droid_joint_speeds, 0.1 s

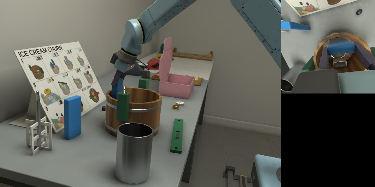R joints 22 38 1 90 5 37 -42, 654 -203 174, 37 0 -93, 1 -100 0, 59. Torso joints 515. Base. Camera 319 650 407, 26 -92 -28, -95 -29 7

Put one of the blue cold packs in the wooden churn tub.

[0.02, 0.11, 0.04, 0.04, 0.07, -0.17, 0.01, 0.31, 0.000, 0.000, 0.000, 0.00]
